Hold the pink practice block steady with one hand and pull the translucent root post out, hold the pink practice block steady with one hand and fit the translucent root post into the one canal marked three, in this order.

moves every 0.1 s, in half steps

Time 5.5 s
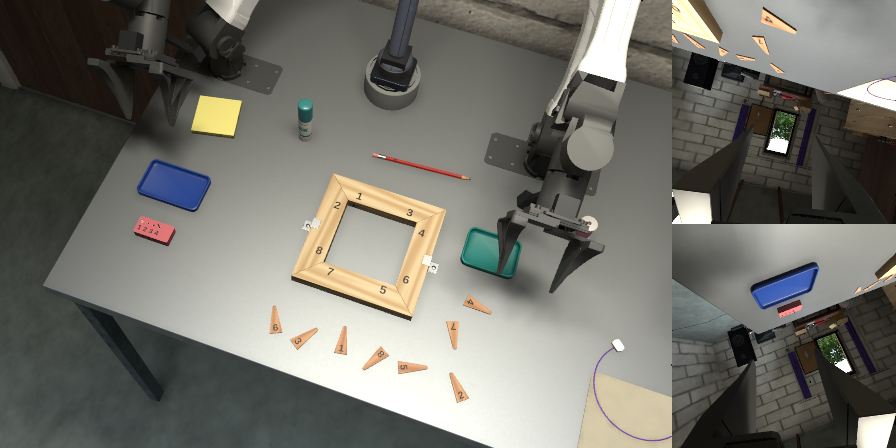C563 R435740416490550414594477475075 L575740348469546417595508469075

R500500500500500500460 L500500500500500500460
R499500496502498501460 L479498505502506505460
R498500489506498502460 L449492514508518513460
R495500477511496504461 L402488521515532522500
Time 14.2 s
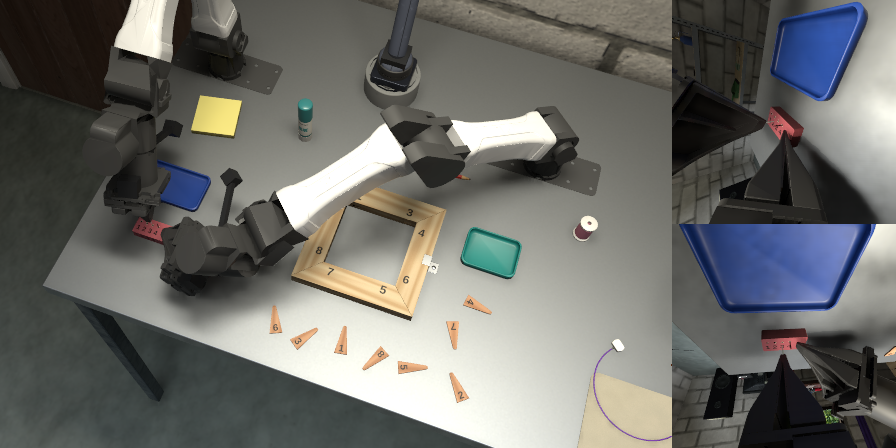C563 R435761383498585447599495488000 L440768380422556527555582488000

R499510497
hold
R497506497
hold
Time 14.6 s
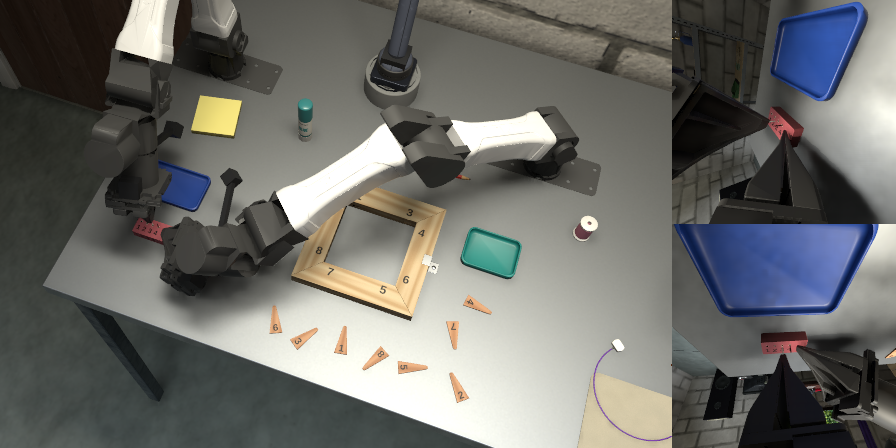C563 R435762383498585447599495488000 L440768380422556527555582488000

hold
R497504497
R497508497
R497510497
R497510497
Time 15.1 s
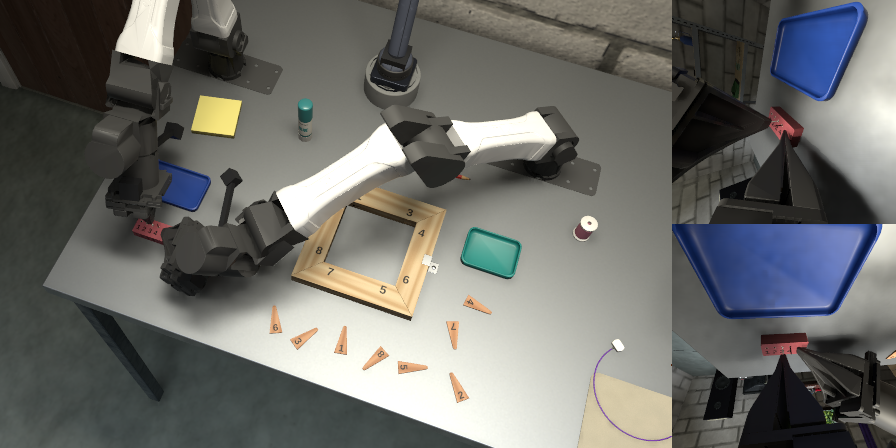C563 R435763383498585447599495488000 L440768380422556527555582488000

hold
hold
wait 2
R499504497
R499508497
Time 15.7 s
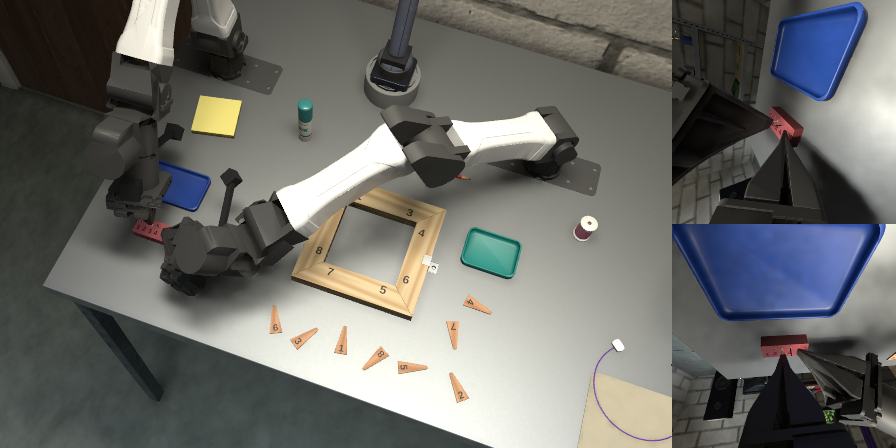C563 R435763383498585447599495488000 L440768380422556527555582488000

R499512497
R499516496
R499516496
hold
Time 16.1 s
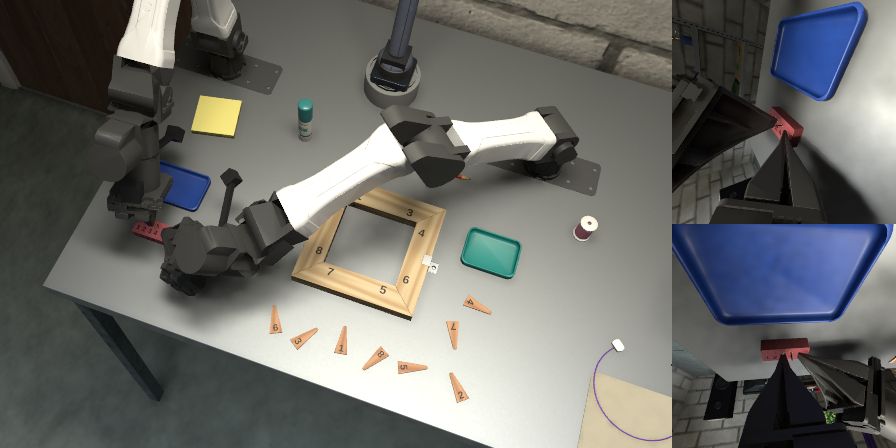C563 R435765383498585447599495488000 L440768380422556527555582488000

hold
R499506496500502500510
R499504496500502500507
R501498496
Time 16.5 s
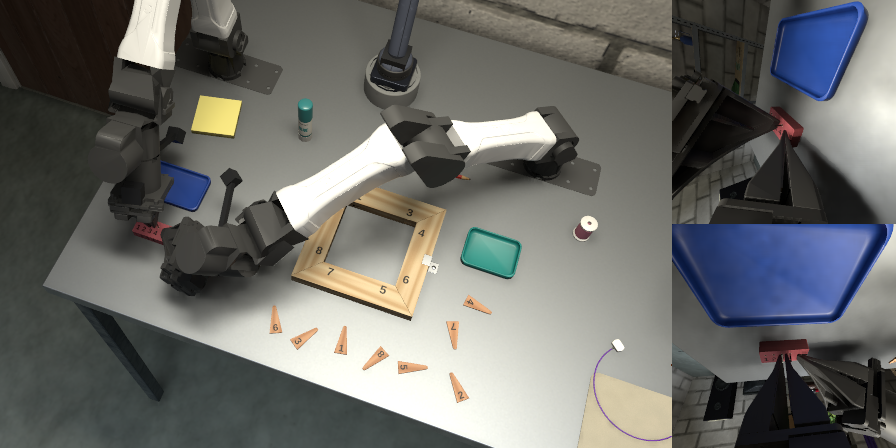C563 R435765383498585447599495488004 L440768380422556527555582488000

R499496497 L542584496
R496490501 L533566497495492471500
R494484504 L522544497497494480500
R495476507 L510518497495496490500
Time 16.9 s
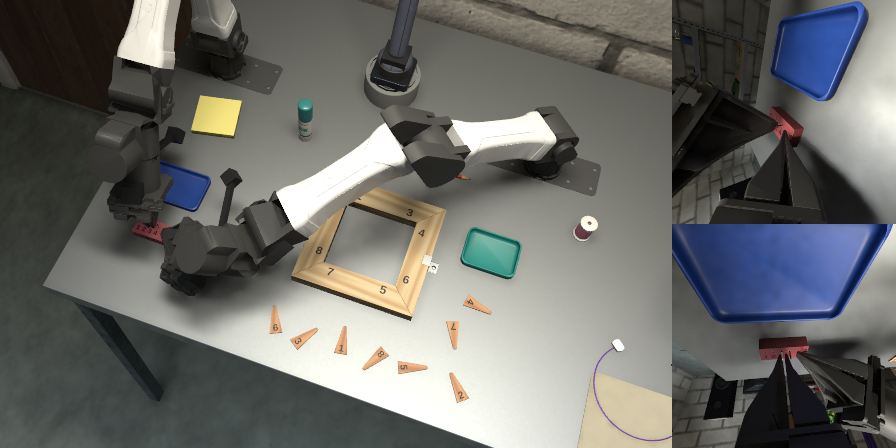C563 R435764382497584446599495487004 L440768380421556527555583488000

R499470508 L501496496497498497500
R499464508 L499476496497500497500
R500462511 L501462496
R500472511 L501464496
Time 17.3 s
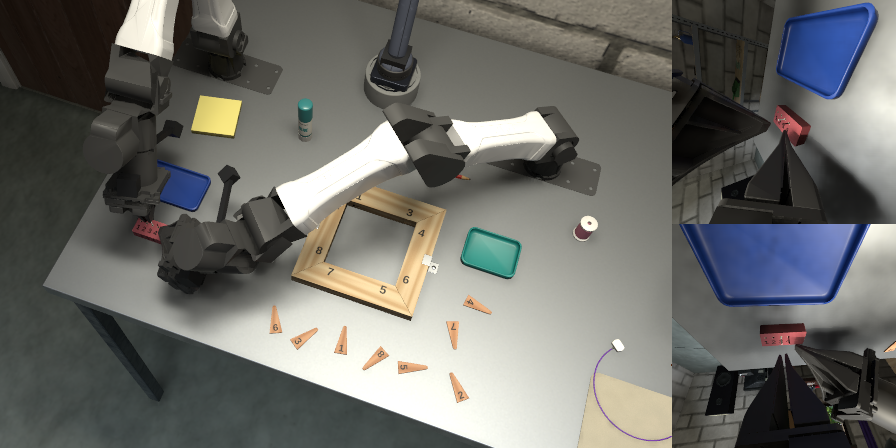C563 R434758382497584445599495487004 L439763379421555526554583487000

hold
L506494500
hold
hold
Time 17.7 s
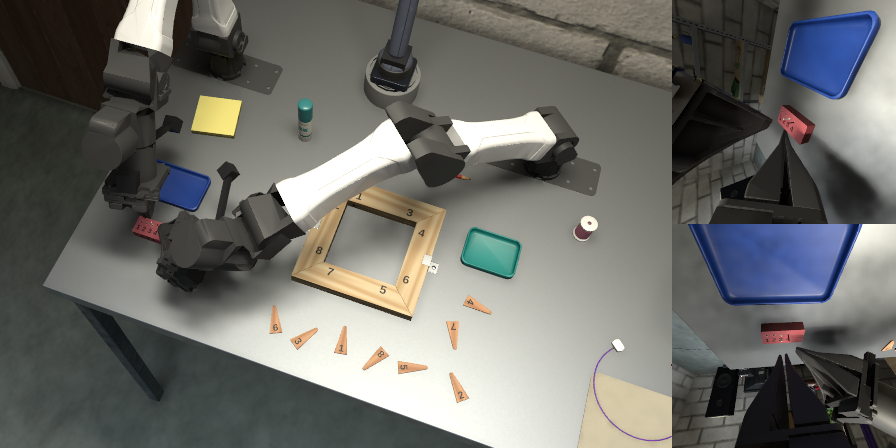C563 R435758383497584447599495487004 L439761379422556527555583488000

R499478521503500499526 L520480497499500497530
R499456538 L537460492
R502430562 L559432483
R505418582 L572410470
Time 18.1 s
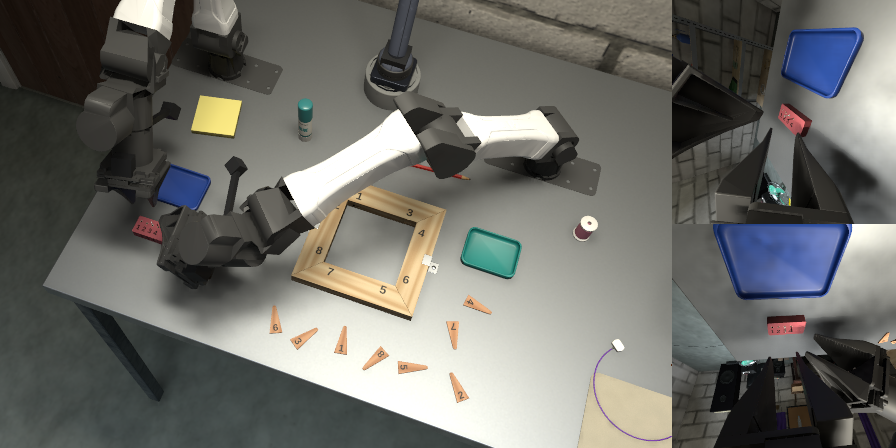C563 R433750387496583445599495485030 L445756377422557526556582488030

R511428591 L572414470
R514446588 L566432481
R516472569 L548460496
R516490546 L531482502503504499500
